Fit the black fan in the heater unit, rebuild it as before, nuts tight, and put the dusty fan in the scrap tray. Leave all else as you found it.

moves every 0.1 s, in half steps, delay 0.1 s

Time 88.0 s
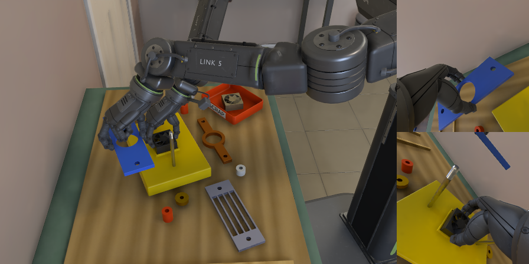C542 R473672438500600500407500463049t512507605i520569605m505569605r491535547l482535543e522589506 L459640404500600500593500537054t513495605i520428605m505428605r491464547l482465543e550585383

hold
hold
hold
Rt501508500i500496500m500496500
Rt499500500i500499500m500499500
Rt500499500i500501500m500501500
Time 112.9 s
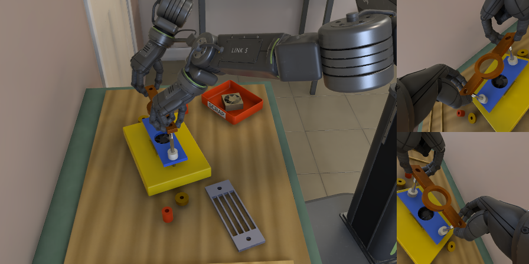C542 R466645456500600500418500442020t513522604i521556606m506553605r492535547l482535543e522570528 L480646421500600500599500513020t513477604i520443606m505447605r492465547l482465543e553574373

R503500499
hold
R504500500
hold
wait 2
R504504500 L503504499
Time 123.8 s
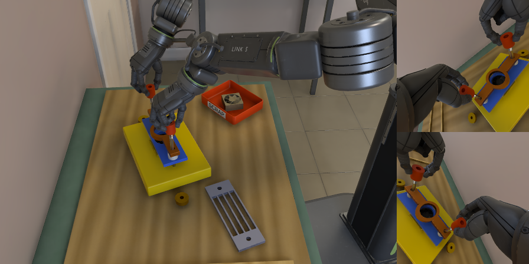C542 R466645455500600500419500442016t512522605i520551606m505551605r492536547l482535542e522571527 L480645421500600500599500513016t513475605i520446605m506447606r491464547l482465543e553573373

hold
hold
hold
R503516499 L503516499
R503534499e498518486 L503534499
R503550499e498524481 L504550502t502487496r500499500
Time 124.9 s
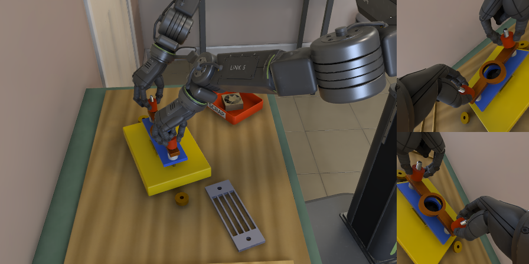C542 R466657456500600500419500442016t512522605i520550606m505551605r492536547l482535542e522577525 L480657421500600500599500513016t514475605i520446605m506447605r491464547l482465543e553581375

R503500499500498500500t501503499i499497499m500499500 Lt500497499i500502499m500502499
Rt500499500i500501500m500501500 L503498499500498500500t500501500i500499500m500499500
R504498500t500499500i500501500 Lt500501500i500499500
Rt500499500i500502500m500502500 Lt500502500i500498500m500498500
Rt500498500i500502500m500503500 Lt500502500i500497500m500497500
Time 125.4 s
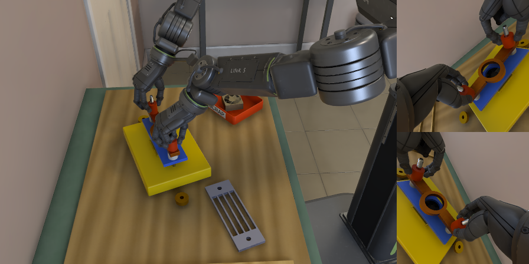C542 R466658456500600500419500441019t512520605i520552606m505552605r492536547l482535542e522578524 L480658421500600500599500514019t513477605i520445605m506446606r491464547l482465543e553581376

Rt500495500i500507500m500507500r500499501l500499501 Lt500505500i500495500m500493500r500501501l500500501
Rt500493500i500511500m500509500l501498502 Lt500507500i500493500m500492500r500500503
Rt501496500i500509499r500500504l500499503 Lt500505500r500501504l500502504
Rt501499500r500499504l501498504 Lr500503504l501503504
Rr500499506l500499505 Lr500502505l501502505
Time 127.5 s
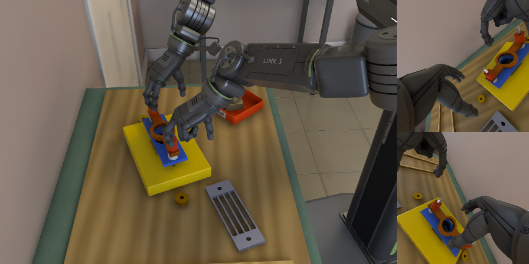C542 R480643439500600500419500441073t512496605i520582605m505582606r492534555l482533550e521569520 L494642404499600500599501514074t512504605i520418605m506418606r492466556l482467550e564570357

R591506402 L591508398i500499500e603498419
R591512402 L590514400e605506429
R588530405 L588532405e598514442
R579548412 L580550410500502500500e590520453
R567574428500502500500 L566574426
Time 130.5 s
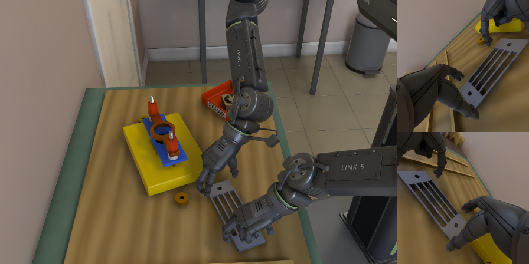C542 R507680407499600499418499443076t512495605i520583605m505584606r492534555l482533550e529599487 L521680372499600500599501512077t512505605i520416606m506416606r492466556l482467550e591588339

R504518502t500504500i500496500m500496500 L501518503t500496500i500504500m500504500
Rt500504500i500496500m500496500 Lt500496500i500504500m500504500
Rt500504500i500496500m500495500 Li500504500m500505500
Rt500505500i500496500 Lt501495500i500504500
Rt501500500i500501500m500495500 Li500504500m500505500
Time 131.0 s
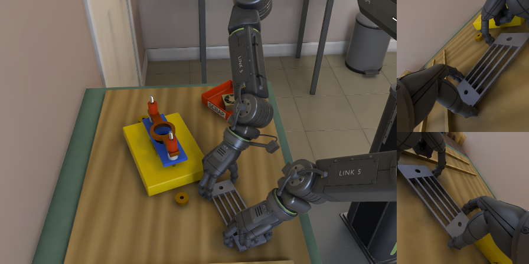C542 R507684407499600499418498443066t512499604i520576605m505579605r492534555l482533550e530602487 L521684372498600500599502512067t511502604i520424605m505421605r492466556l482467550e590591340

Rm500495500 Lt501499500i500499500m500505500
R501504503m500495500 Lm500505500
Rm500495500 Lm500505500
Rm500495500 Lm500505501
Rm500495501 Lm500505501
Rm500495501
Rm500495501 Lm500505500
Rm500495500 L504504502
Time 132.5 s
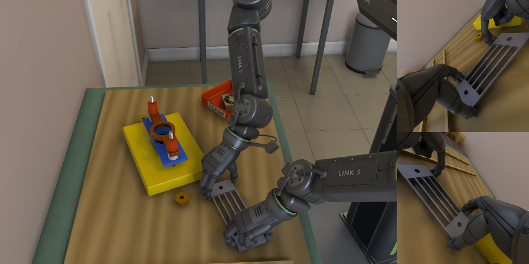C542 R507684407498600499418498443065t513497604i520578605m506572605r492534555l482533550e530602487 L521684372498600500599502512065t512503604i520423605m505427605r492466556l482467550e590591340

Rt500512501i499495500m500495500r500500498l500500499 Lm500505500
Rt500518501i499493500m500493499l500500498
Rt501518501m500492499r500500497
Rt501518500i500494500m500491499l501500498 Lt501495501i500501500m500501500
Rr500500498l501500498 Lt501489501i500504500m500504499r500500499l500500499
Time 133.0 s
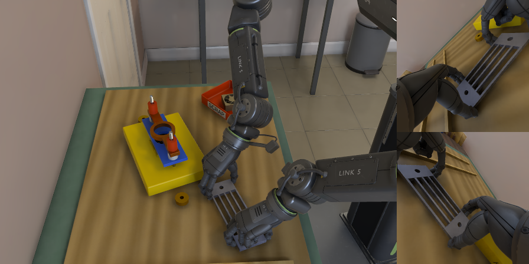C542 R507684407499600499418499443061t513499605i519575605m506571605r492534553l482533548e530602487 L521684372498600500599502512064t512502604i520423605m506428605r492466556l482467550e590591340

Rr500500498 Lt501483501i500506500m500507499r500500497l500500498
Lt501481500i500507500m500508499
Rr500500498l500500498 Lm500508499l501500498
Li499507500r500500498l501500498
Lt501482500m500509499r500500498
Rr500500498l500501499 Lr500500498l500500498
hold
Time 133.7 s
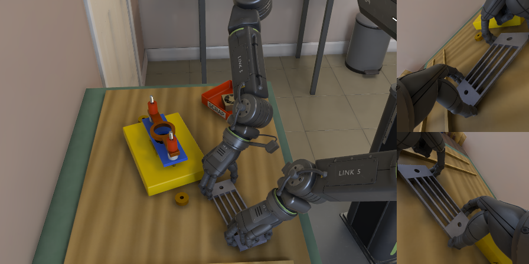C542 R507684407499600499418499443060t513500604i520574605m506571605r492534550l483533545e530602486 L521684372499600500599501512060t512500604i519426605m506429605r492467552l483467546e590591340

Li500507500r500500498l500500498
R502496501 L502496501
R502482501r499501499l500501499 L502480501
R502456501 L502454501r500499498l500499499
R501424503 L501422503
R503398504e471436519 L502398505e520438483
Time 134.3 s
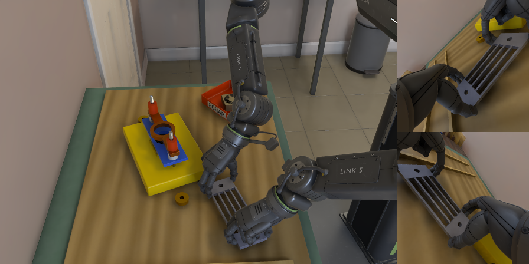C542 R507680407499600499418498443060t513500604i520575605m506571605r491535548l482535543e529600487 L521680372498600500599501513060t512500604i520426605m506429605r492466549l482466544e591589339

R502382505e471426519 L502384505e521432481
R497378510t500517500i500494500r500501499e472420524 L496378509e517432484
R487378518e473420531 L487378518e512438495
R472384533500498500500 L474386534e489444499
R459396551 L461396552
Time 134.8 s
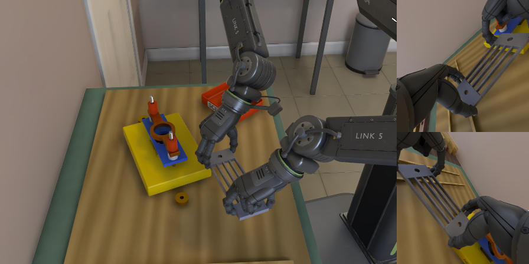C542 R506656409498600499418498443060t513500604i520575605m506571605r491535547l482535543e523586493 L519656373498600500599502513060t512500604i520426605m506429605r492466548l482466543e595576335

R446416569 L446416569
R432438582 L434438583
R424460590 L424462590
R420480594e496476581 L421478595t499483500r500499499l500499499e395490564
R419490596 L421490597e394498574
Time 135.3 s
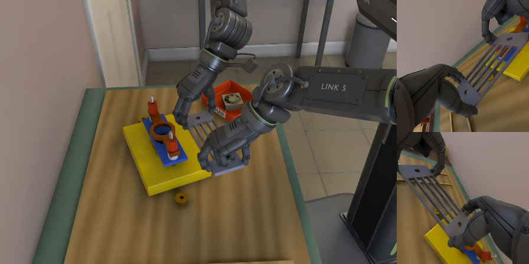C542 R493641424498600498418498442060t513500604i520575605m506571605r491535547l482535543e520574509 L507641389499600500599501513060t513500604i520426605m506429605r492466548l482466543e583569341

R419496596 L420494598e400500580
R418496598 L420498598e405506587
R420498598 L420498598r499499500
R422500593 L424500594
R428506587 L429506588
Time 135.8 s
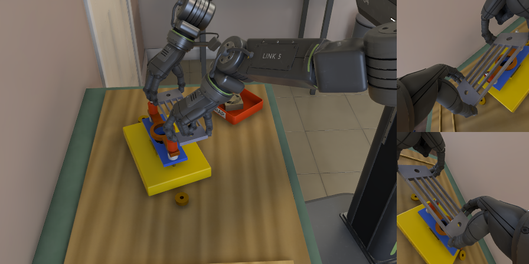C542 R476640445499600499419498442060t513500604i520575605m506571605r491535547l482535543e521571524 L490640409499600500599501513060t512500604i520426605m506429605r491465547l482465543e563568358

R443516570t499516500r500501500 L443516570
R464530545e504514511 L464530545
R482530522 L482532522
R495520506
hold
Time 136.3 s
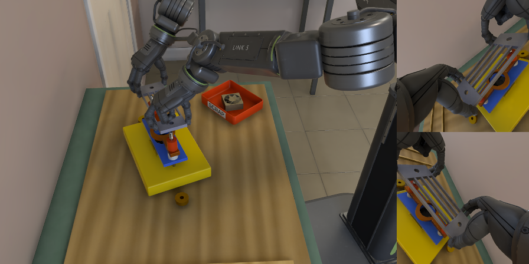C542 R466645457499600498418498442060t513500604i520575605m506571605r492536547l482535543e523573530 L480645421499600500599501513060t512500604i520425605m506429605r491464547l482465542e554573372

hold
Lt498483500
hold
L502498501500500500500
hold
R505498498
R506498496500498500500
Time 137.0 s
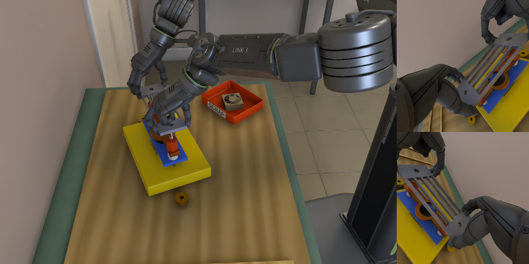C542 R466646456499600499418498442060t513500604i520575605m506571605r492536547l482535543e523574530 L480646421499600500599501513060t512500604i520425605m506429605r491464547l482465542e553574373

hold
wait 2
R502502496 L501502498
R500506496 L501506498
R498510495 L500510496
R500510496 L501512498
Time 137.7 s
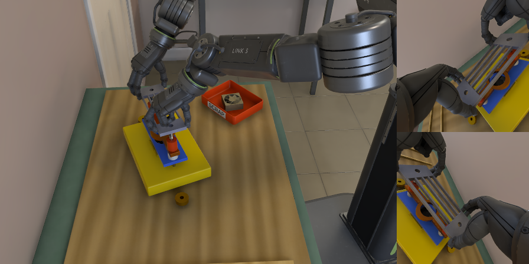C542 R466646456499600499419498442060t513500604i520575605m506571605r492536547l482535543e523574530 L480646421498600500599502513060t511500604i519425605m505429605r491464547l482465542e553574373

R502512496 L501514498
R503514499 L503514499
R503510499 L504510500
hold
hold
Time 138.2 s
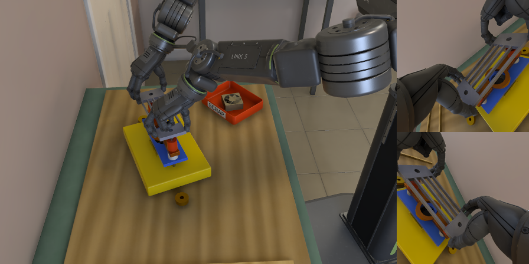C542 R466649456499600499419498442060t512500604i520575605m506571605r492536547l482535543e523576528 L480649421499600500599501513060t512500604i519425605m505429605r491464547l482465542e553576373

hold
R503504499 L502504501
R503510499 L502510501
R503514499 L502516501
R503516499 L502518501
R504516500 L504518502
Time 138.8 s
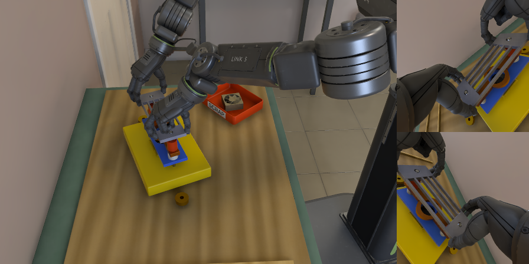C542 R465651455499600499419498442060t512500604i520575605m506571605r492536547l482535543e523577528 L479651421498600500599502513060t512500604i519425605m505429605r491464547l482465542e553578374

R504516500 L504516502
hold
hold
hold
hold
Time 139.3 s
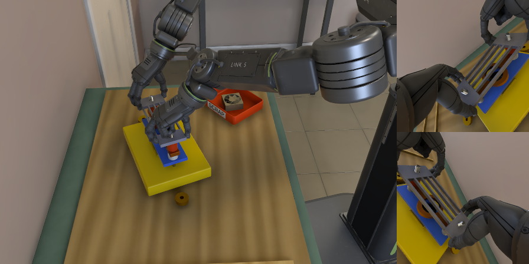C542 R465654456499600499419498442060t512500604i520575605m506571605r492536547l482535543e523579527 L479654421498600500599502513060t512500604i519425605m505429605r491464547l482465542e553580375

Rt500508500i500497500m500495499 L503500499500500500500t499492501i501503501m500504500e494496508
R503498499500498500500t501500500i500500501m500499500e497498492 L503500499500498500500t501500500i500501500m500501500
Rt500499500i500501500m500501500 Lt500501500i500499500m500499500
R503494499t500499500i500502500m500502500 L504494502t500501500i500498500m500498500
R504480500t500499500i500503499m500503500 L504476502t500501500i500497500m500497500
R503460504t500503501i500498500m500499500r500498508l500498507 L504456496t501498500i501503500m500501500r501502508l501502508
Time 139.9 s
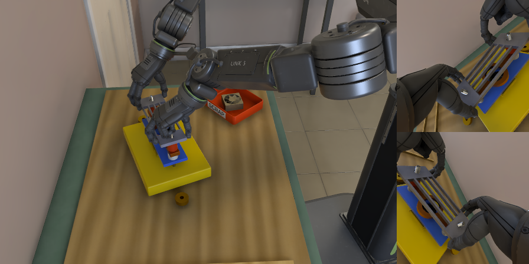C542 R465654455499600499419498441064t512498604i520576605m505572605r492536547l482535543e522578527 L479654421499600500599501514064t512502604i519424605m505428605r491464547l482465542e553578375

R492440521500504500500i500495500m500499500 L510438471i500506500m500501500
R479438541500510500500t500502500i500494500m499500500 L518438446500502500500t501497501i501500500m500501500
R466476564500518500500t500499500i500495500m500501500 L526474417t500490501i500502500m500504500r500500502l500500501
R458524575503526499500t500499500i500499500m500499500e504512513 L531520402501504498500t500496500i500502500m500502500r500500501l500500501e540502437
R462576568503530499500t500506501i500497500m500496500e500538496 L528570409501504498500t500492500i500504500m500504500l500501500e536530455
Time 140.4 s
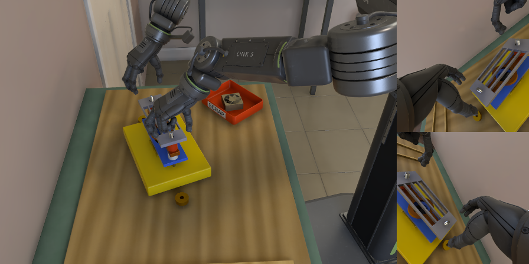C542 R462644461499600498417498445060t513500604i520571605m505573605r492534555l482533550e523574532 L481644414498600500599502514059t513499605i520426606m505428605r492466555l482467550e556573367

R471604550503530499500t500502500m500498500e500556478 L520602428501504498500t500498500i500505500l500500501e524550474
R483618530500528500500t500507500i500497500m500496500e500570464 L514620453501504498500t500496500e507566499
R492616516500526500500t500509499 L511620474499504497500t500496500
R498598508500520500500t500504500i500497500m500496500 L507602490l500500499
R503576504502516501500t500499500i500499500m500499500 L505578498500502500500t500496500i500503500m500503500r500500499
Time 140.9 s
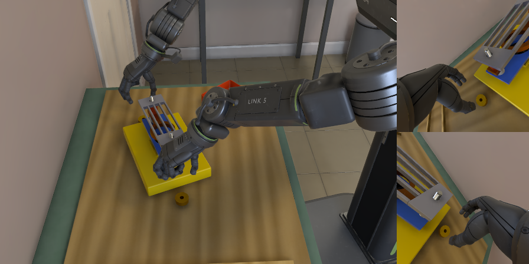C542 R456665471500600499407500463050t513506605i520568605m505569605r492534555l482533550e524584529 L485664400500600500599500510047t513491605i520432605m505432605r492466556l482467551e561582362

R504546500t500502500 L504546500t500499500i500501500m500501500r499500500
Rt500505500i500499500m500498500
Rt501512499i500496500m500495499r500500498l501500498 Li500499500m500499500
Rt500502500i500501500m500501500r500500501l501500500
Rm500502500
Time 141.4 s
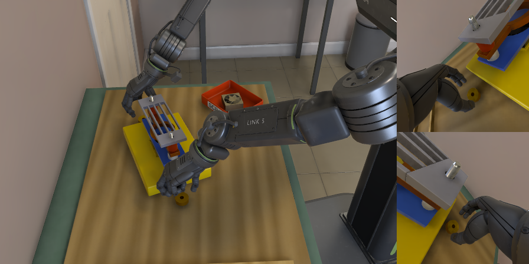C542 R456675472500600500405500470041t513512605i520566605m505565605r492534555l482533550e524591525 L485675399500600500600500510043t513489605i520433605m505433605r491466555l482467550e561589364

Rr500500501l500500501
hold
hold
L503500499
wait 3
R504516500 L504516502
R504532500t500504500i500497500m500497500 L505532503t500497500i500503500m500503500
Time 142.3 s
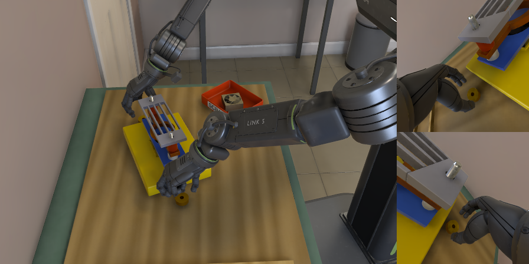C542 R456675472500600500405500470043t513511605i520568605m505567605r492534555l482533550e524591525 L485675399500600500600500510044t513489605i520433605m505433605r491466555l482467550e561590365

R505542498t500506500i500495500m500495500 L504540504t500495500i500505500m500505500
R504536500 L504536502i500505500m500505500
R504524500t500505500i500495500m500495500 L502524501t500495500i500505500m500505500
Rt500505500i500495500m500495500 Lt500495500i500506500m500505500
Ri500495500m500495500 Lt500495500i500506500m500505500
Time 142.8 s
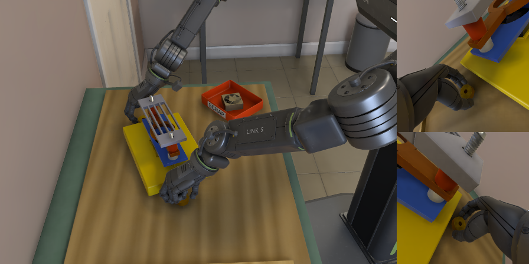C542 R456682472500600500405500470033t513517605i520563605m505562605r492534555l482533550e525596522 L485682399500600500600500510034t513484605i520438606m505438605r491466555l482467550e561595367

Rt500505500i500495500m500495500 Lt500495500i500506500m500505500
Rt500500499i500495500m500501500 Lt500499500i500501500m500501500
Rt500503499i500499500m500499500 Lt500494498i499503499m500502499r500500499
R502498501t500508498i500498499m500497499r500500499l500500499 Lt501489497i499505498m500504498r500500498l500500498
Rt501514497i499497499m500494498r500500497l501500498 Lt501486497i499506498m500505498l501500498
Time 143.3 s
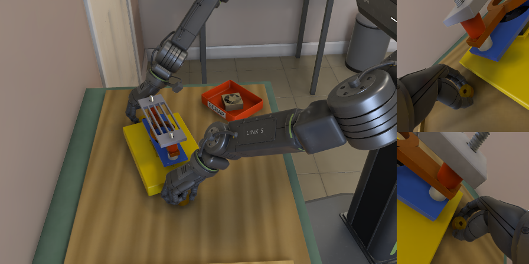C542 R456682472500600500405500470028t513518605i520557606m505559605r492534555l482533550e525597521 L485682399500600500600500510027t513482605i520442606m505442606r491466555l482467550e561595367

Rt501510498m500496499 Lm500505498r500500497
Rl501500498 Li499507498m500506498l501499498
Rr500500498l500500498 L504498500r500500498
Rr500500498 Lr500500498l500500498
Rr500500498l500500498
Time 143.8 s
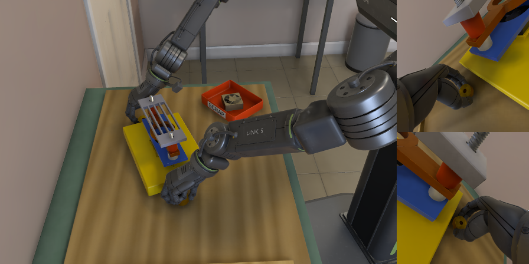C542 R456682472500600500405500470025t513520604i520558605m505559605r492534552l483533547e525597521 L485682399500600500600500510025t513480605i520443605m505442605r491466552l482467547e561595367

R504496502 Lr500500498l500500498
Rr500500498l501501498
Lr500499498l500499498
hold
R504498500m500495498r500501498l500501499
hold
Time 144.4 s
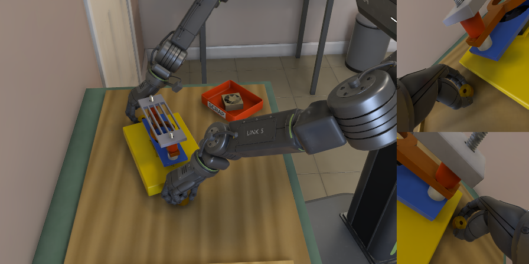C542 R456682472500600500405500470025t513520604i520558605m505559606r492534549l483534544e525597521 L485682399500600500600500510025t513480605i520443605m505442605r491466549l482466544e561595367

R504490500 L502490501i499506499r500499499l500499499
R504474500 L502476501e495480497
R504448502498496499500e491464518 L502450501
R504422502498488499500i500495499r499501499l500501499e488444528 L503424499500498500500
R504396502500476500500t501510498 L503398499500496500500t501488497r500499499
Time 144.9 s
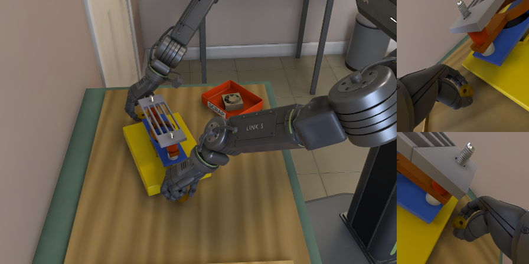C542 R456677472500600500405500469025t513520604i520558605m505558605r492535548l482534544e525594523 L485678400500600500600500510025t513480605i520442605m505442605r492465548l481465543e561592366

R505378498500466500500t501511498i499494499 L504380502500492500500
R510370494500460500500t501512497m500494498 L502372510500490500500
R514370485500456500500 L497370523498488499500e494428495
R522382473500454500500i499494498 L492378543498488499500e481430515
R532398458500452500500 L486394569500488500500
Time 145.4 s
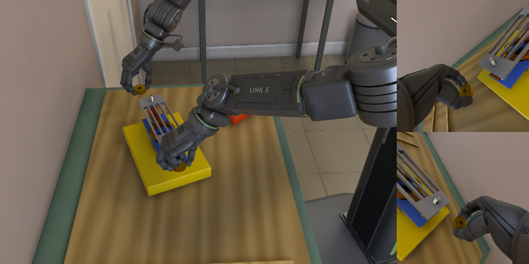C542 R457653470499600500416500446025t513521604i520558606m505558605r491536547l482535543e524579532 L485653401500600500599500516025t513480605i520442605m505442605r492464547l481465543e562578360

R541424444500454500500 L480422589500488500500
R550454431500458500500 L479458597500490500500
R547488436498466499500 L481492582500492500500
R534516454e493512474 L488522555e469516554
R520528474498490499500 L495528529e484516532
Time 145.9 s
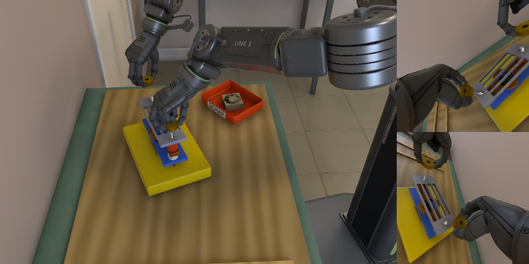C542 R465641459499600500436499423025t513521604i520558605m505558605r491536547l482535543e524572533 L481642419500600500597500524025t513480605i520442605m505442605r492464547l481465543e554571371

R510520489500496500500 L501520512
hold
hold
R504498500
hold
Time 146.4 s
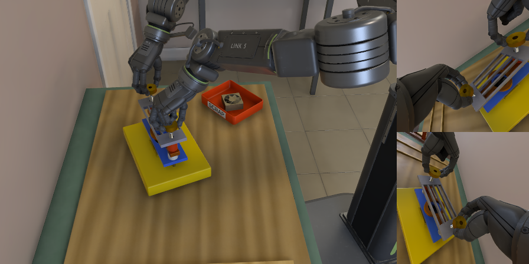C542 R466645456500600500438500422025t513521604i520558605m505558605r491536547l482535543e523573530 L480645421500600500597500524025t513480605i520442605m505442605r492464547l481465543e553573375

R503500499e499510497 L503500499
R504504497e498512495 L503504499
R504510497e497516492 L501508498
R504514497 L501512498
R504516500 L503516499
